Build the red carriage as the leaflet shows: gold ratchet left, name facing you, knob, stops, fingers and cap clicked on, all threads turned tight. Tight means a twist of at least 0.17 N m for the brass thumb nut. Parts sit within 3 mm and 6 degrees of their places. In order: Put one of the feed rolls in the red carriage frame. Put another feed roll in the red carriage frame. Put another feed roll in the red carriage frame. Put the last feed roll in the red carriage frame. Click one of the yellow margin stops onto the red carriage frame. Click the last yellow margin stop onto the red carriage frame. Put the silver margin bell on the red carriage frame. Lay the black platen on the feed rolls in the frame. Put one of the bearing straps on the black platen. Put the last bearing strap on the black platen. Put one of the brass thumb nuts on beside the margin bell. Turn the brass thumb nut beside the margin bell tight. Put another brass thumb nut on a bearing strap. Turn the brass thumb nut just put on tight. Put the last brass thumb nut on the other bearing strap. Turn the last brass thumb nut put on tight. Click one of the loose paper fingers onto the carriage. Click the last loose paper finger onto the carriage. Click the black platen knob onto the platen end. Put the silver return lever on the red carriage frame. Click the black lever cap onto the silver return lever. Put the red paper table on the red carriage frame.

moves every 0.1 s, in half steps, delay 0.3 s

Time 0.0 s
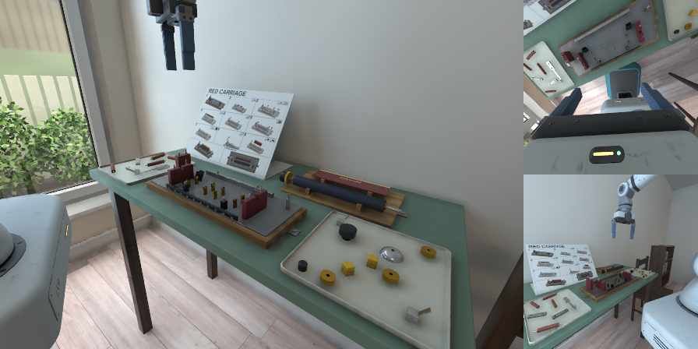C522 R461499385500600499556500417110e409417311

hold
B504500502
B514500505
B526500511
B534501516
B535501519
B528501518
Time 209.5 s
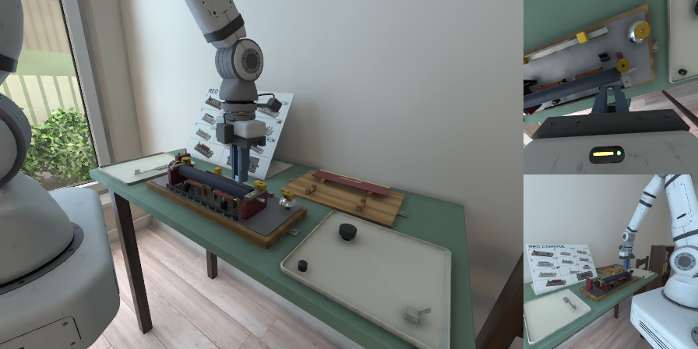C522 R488555376499600499572500431013e445423339

hold
R500500500
hold
hold
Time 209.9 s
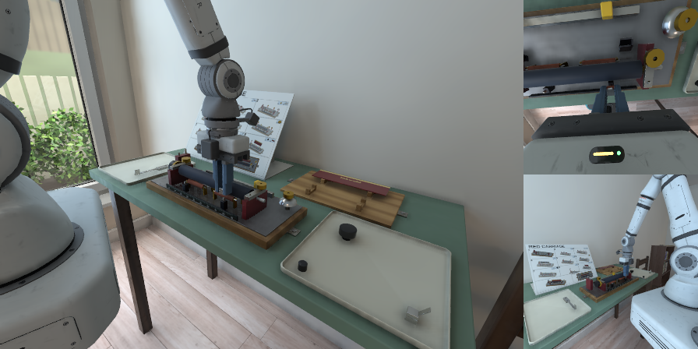C522 R483562376499600499581500441013e447424342

R500506500
R501510498
R501514498
R500512500
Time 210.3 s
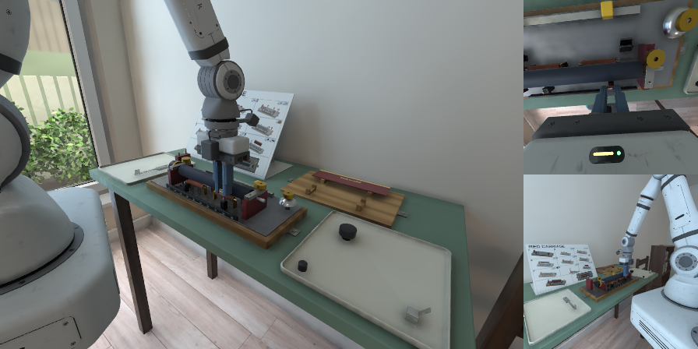C522 R483562376499600499581500441013e447424343

R500508500
hold
R500500500
hold
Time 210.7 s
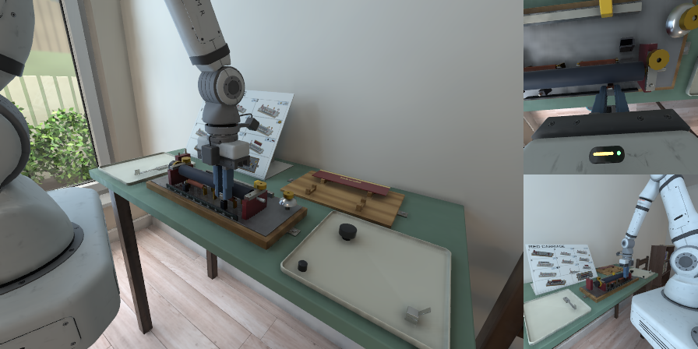C522 R483564376499600499581500441013e449425344

hold
R500510500
R500520500
R500524500
R500528500
hold
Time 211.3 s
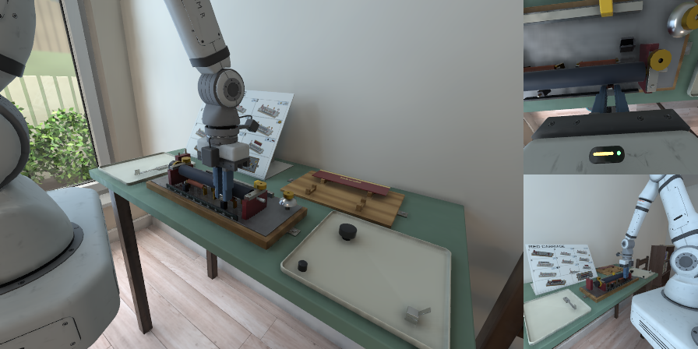C522 R483566376499600499581500441013e450425345

R500528500
hold
hold
R500508500
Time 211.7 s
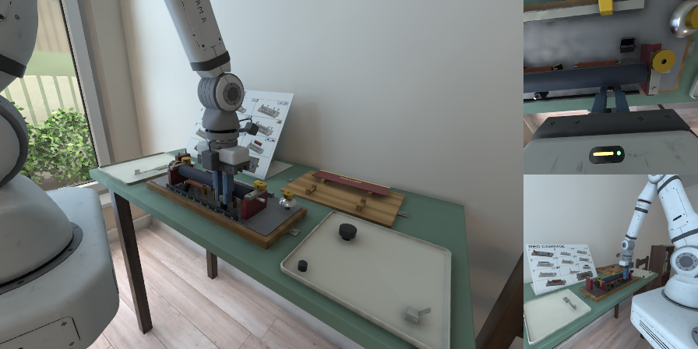C522 R483567376500600499581500441014e451426346

R500498500
R500496500
hold
hold
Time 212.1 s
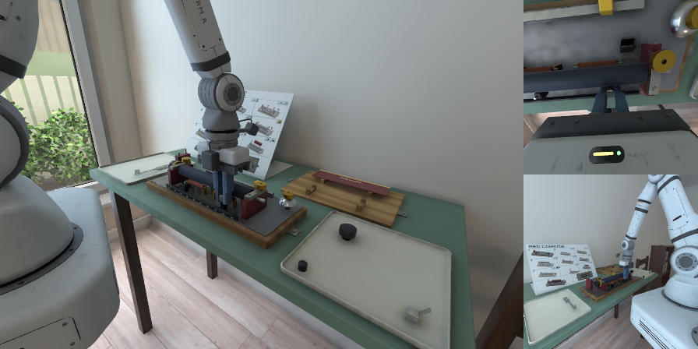C522 R483567376500600499581500441013e451426346

R500496500500500500511
hold
hold
hold
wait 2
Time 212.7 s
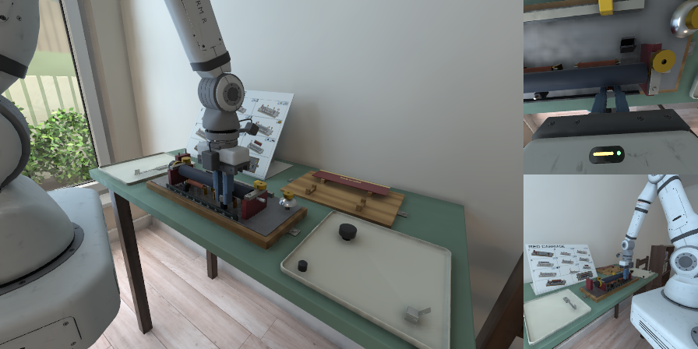C522 R483567376500600499581500441023e450426345

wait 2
R500482500
R500464500
R500444500500508500500
R502432497500516500500
R512416491500526500500
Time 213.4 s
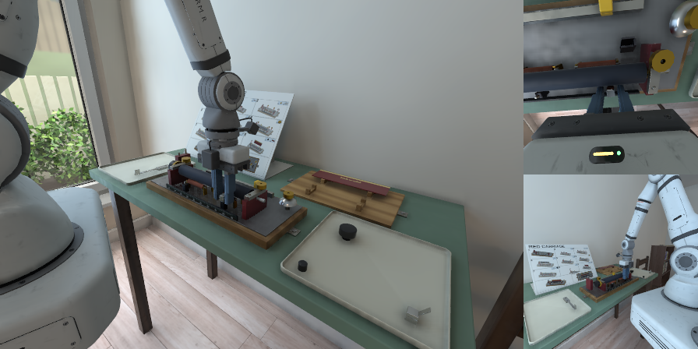C522 R483564376500600499581500441024e448424343

R522410481500532500500
R541432466500536500500
R558462451499536502500
R575488439499536502500
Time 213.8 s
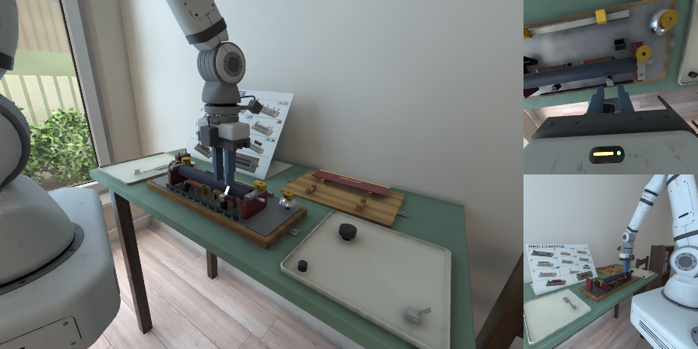C522 R485550375500600499572500431024e438420333

R582498432500536500500
R585500429498538499500
R588500429498540499500
R588502429498540499500
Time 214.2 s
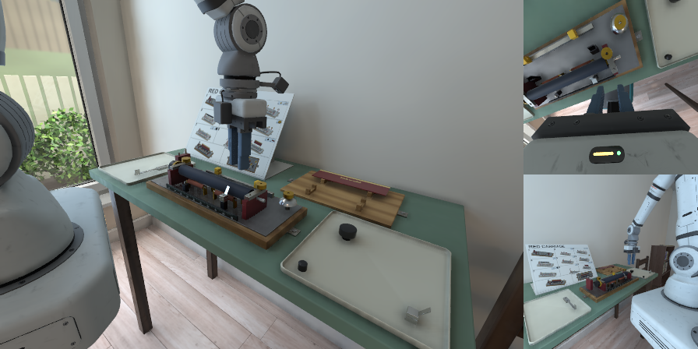C522 R497542365499600500553500415024e440420329

R589502427500538500503
R588502429500538500500
R588502429498538499500
R588502429498538499500
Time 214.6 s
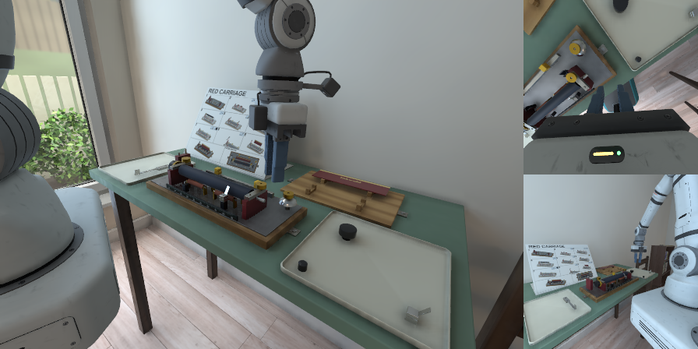C522 R516542349498600500525501403024e450422327

R586500427498540499500
R588500429498540499500
R585500429498538499500
R585502432498536499500
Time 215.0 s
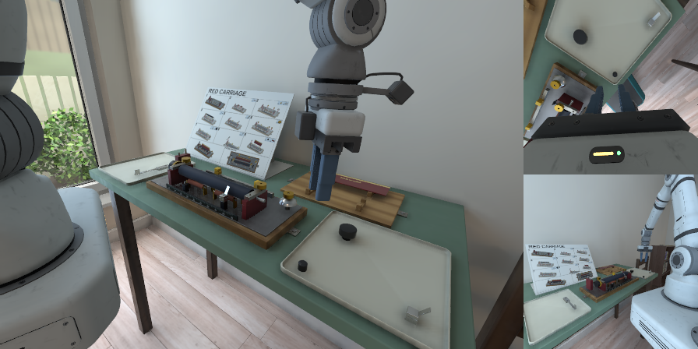C522 R531543336499600500502500400027e461426324

R580506435500536500500
R564530446500536500500
R548558461500534497500
R528584476498534499500
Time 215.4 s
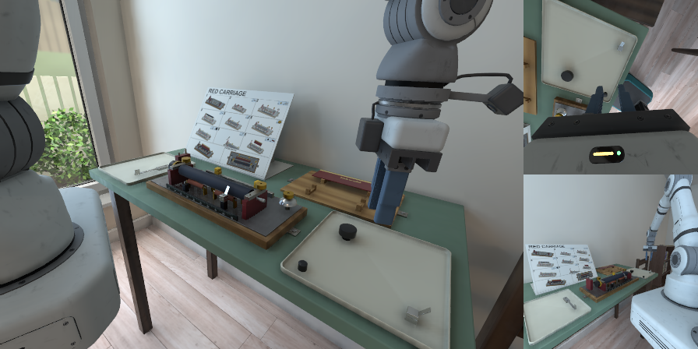C522 R548543322499600500475500403027e473432319

R517590488498534499500
R506578495500528500500
R501556498501518498500
R499528502501510498500
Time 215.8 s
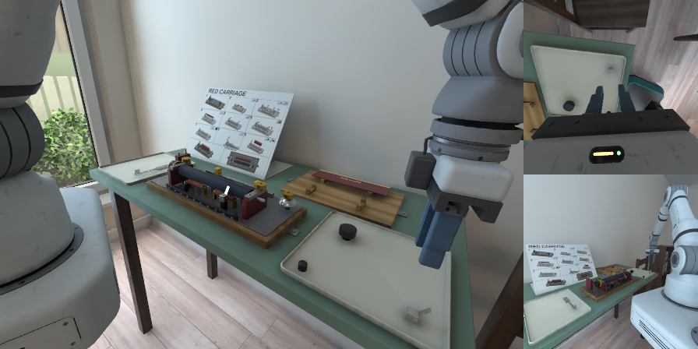C522 R557555314498600500453499412027e485441316

hold
hold
hold
hold
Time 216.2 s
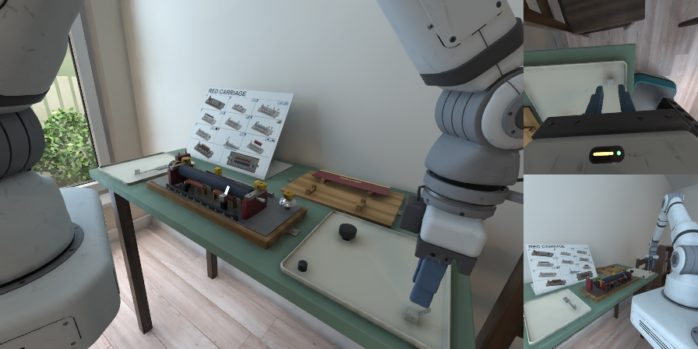C522 R557565314499600501442500418027e488444316

R500518500498498499500
R501536498
R501546498
R500538500
R499532502
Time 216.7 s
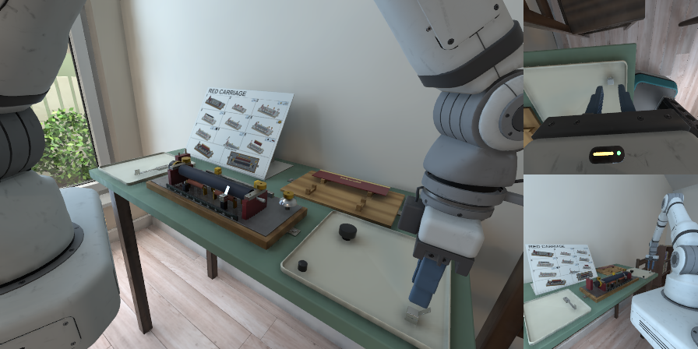C522 R557567314500600500443500418027e490445316

R500526500
R500518500
hold
hold
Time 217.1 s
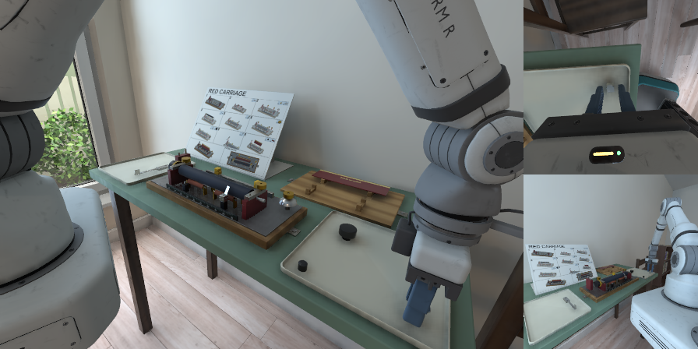C522 R557576314500600500443500418027e493449316

R500498500500498500473
hold
hold
hold
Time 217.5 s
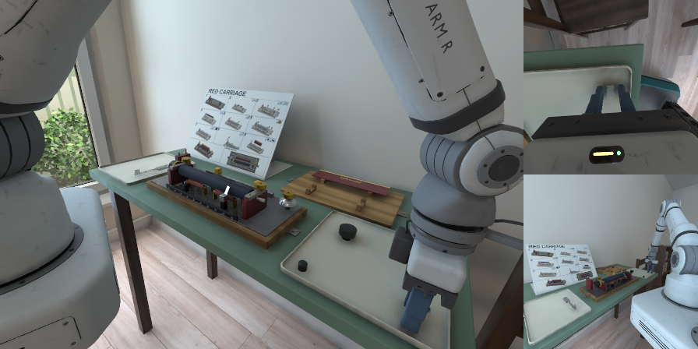C522 R557577314500600500443500418027e494449316

hold
hold
hold
hold
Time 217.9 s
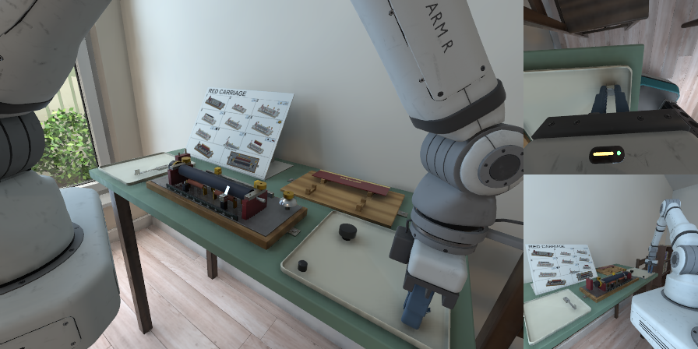C522 R557576314500600500444500417013e494449316

R500480500500498500500
R496458502500494500500
R482434514500484500500
R462426529500474500500
R442430546499468502500
R425442558499464502500
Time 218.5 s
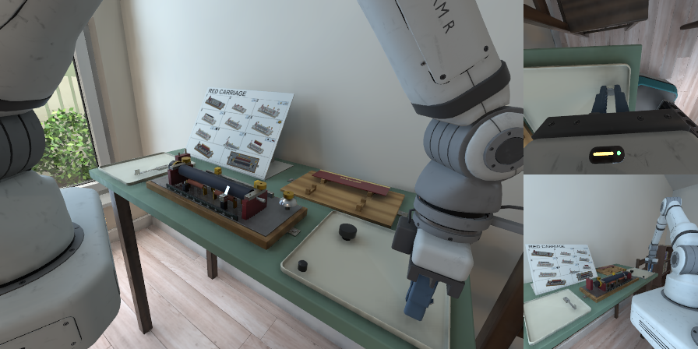C522 R556569315500600500448500415013e490445316

R416460567500464503500
R411470570502464501500
R411480570502464501500
R410484572500462500500
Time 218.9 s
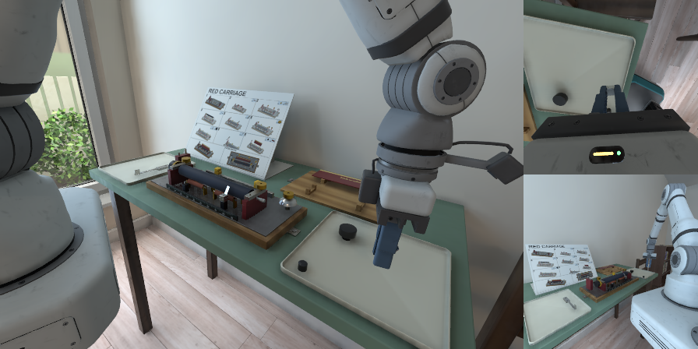C522 R543557326499600499469499405013e475434322

R410488572502464501500
R410492572502464501500
R410494572502464501500
R408498573499464502500
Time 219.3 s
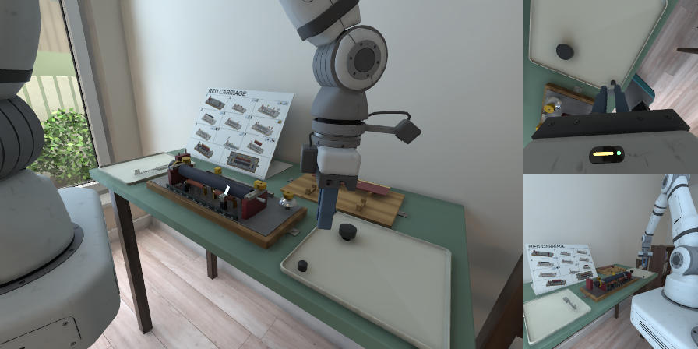C522 R522554342500600500497500400013e462427327

R408498573499464502500
R410500572502464501500
R410500572502462501500
R410502572502464501500
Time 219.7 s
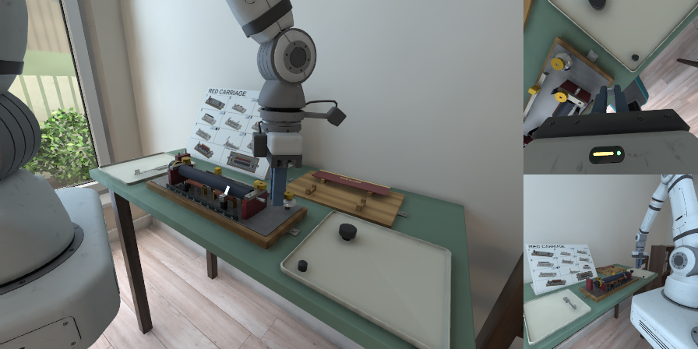C522 R506553355499600499520499402013e451423331

R410502574502464501500
R410504574502464501500
R410504574502464501500
R410506572502464501500
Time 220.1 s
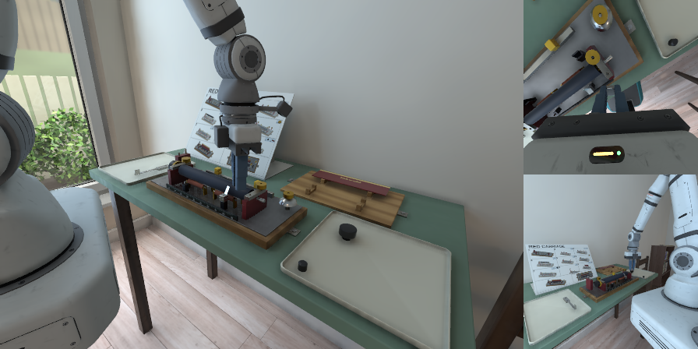C522 R488553369500600499544499410013e442421335

R410508572502464501500
R411512573499464502500
R416520569499466502500
R428526561502470501500
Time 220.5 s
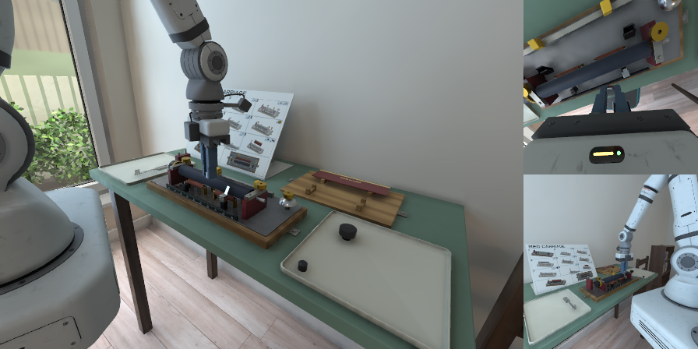C522 R470554384500600499565499424013e437421339

R451530541502478501500
R476530522502486501500
R493522510
hold
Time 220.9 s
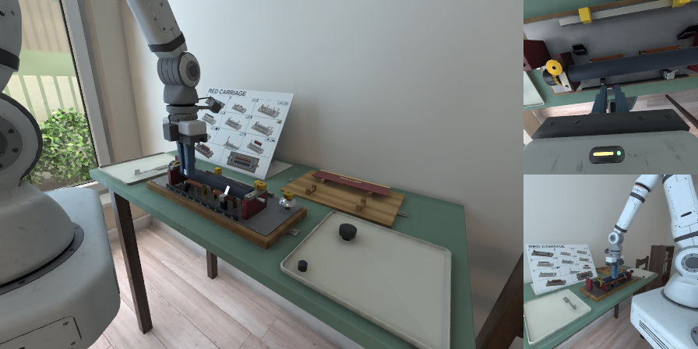C522 R456559395500600499579499439013e434423348

hold
hold
hold
hold
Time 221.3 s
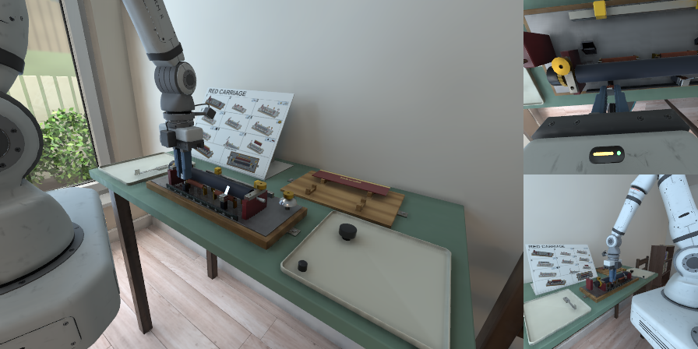C522 R455562396500600499581500441013e435424351

R500506500
R502512501
R502514501
R500512500
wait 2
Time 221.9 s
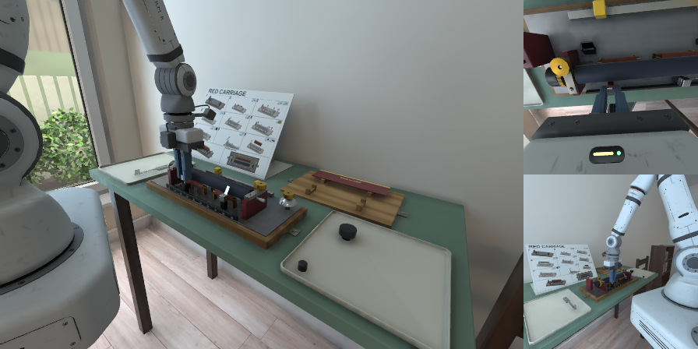C522 R455563396500600499581500441013e436425353

R500506497
R498504496
hold
hold
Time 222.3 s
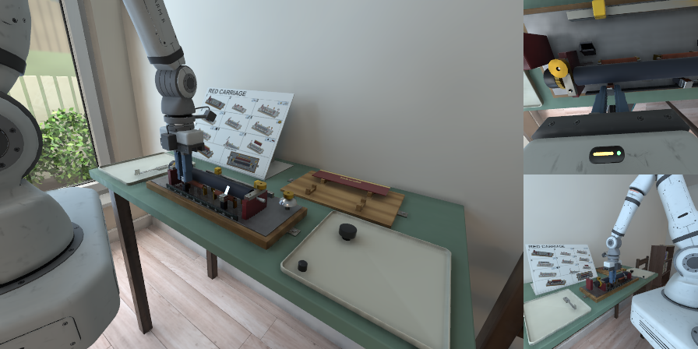C522 R455564397500600499581500441013e436425353

R500502500
R500502500
R500502500
hold
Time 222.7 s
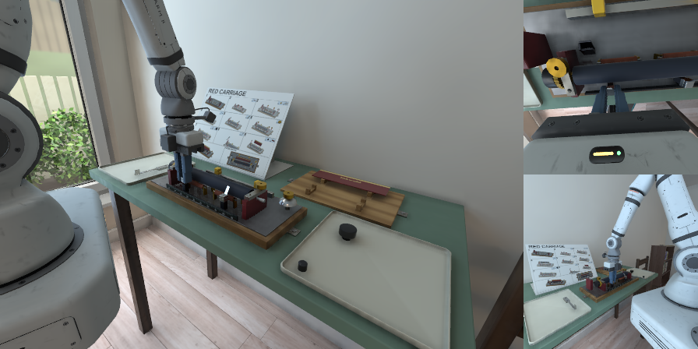C522 R455564396500600499581500441013e436425353

hold
R500510500
R500520500
R500524500
R500528497
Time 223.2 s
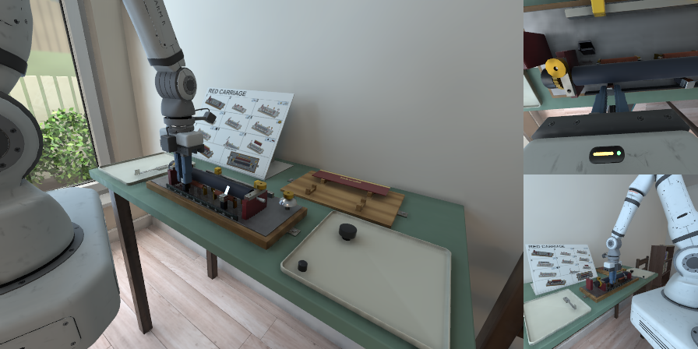C522 R455565396500600499581500441013e437425354

R500530497
hold
hold
hold
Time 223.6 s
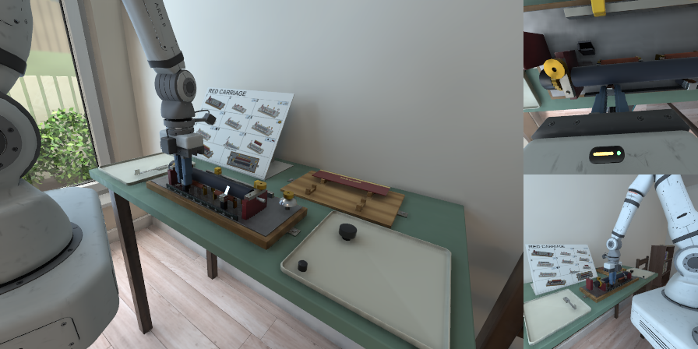C522 R455567396500600500581500441014e437426355

R500508500
R500498500
R501496498
hold
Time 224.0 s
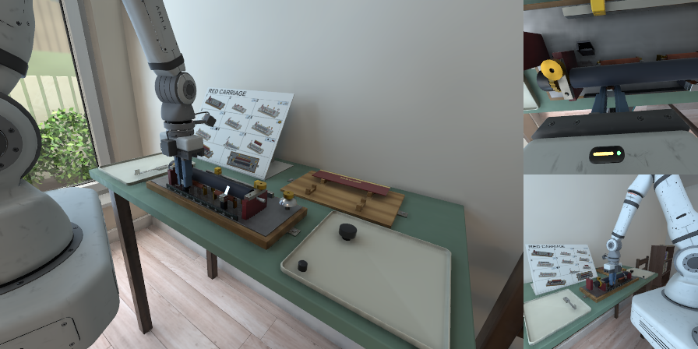C522 R455567396500600500581500441013e437426355

hold
R500496500499500502511
hold
hold
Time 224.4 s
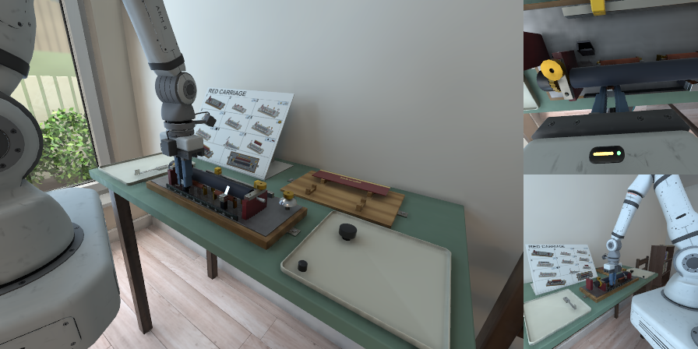C522 R455567396500600500581500441013e437426355

hold
hold
hold
R500484500
R501464498
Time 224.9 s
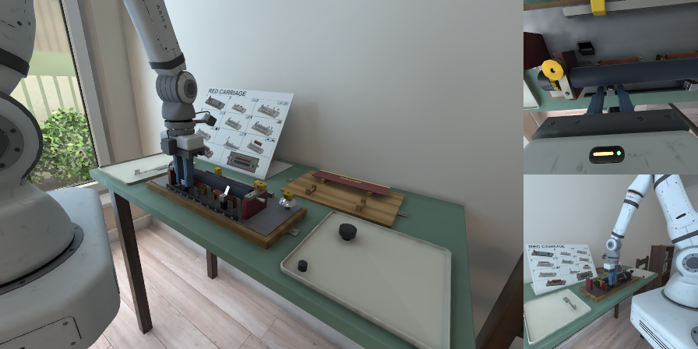C522 R455566396499600499581500441024e437426355

R509446495496492502500
R523442487492480504504
R551448476487468507500
R577456466481460508508
R596468458478456509500
